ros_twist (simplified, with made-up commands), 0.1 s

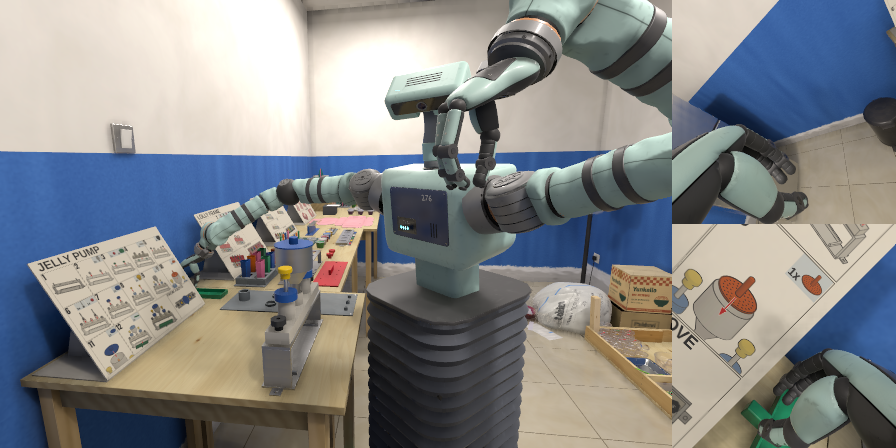R 532 -637 51, 4 6 -100, 75 -66 -1, 26, tips 13 20 104, 18 59 105, 3 59 105. L 436 387 447, 1 1 -100, -100 9 0, 20, tips 12 -23 104, 17 -56 106, 3 -55 105. Base. Camera 742 613 467, -54 -82 -18, -83 55 -2

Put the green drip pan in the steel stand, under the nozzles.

right_twist: {linear: {x: 0.006, y: -0.002, z: -0.010}, angular: {x: 0.00, y: 0.00, z: 0.00}}
right_gripper: {position: 0.026}
right_thumb: {thumb_x: 0.000, thumb_y: 0.000, thumb_z: 0.000}
right_index: {index_x: 0.000, index_y: 0.000, index_z: 0.000}
right_middle: {middle_x: 0.000, middle_y: 0.000, middle_z: 0.000}
left_twist: {linear: {x: 0.000, y: 0.000, z: 0.000}, angular: {x: 0.00, y: 0.00, z: 0.00}}
left_gripper: {position: 0.020}
left_thumb: {thumb_x: 0.000, thumb_y: 0.000, thumb_z: 0.000}
left_index: {index_x: 0.000, index_y: 0.000, index_z: 0.000}
left_middle: {middle_x: 0.000, middle_y: 0.000, middle_z: 0.000}
cmd_vel: {linear: {x: 0.000, y: 0.000}, angular: {z: 0.00}}
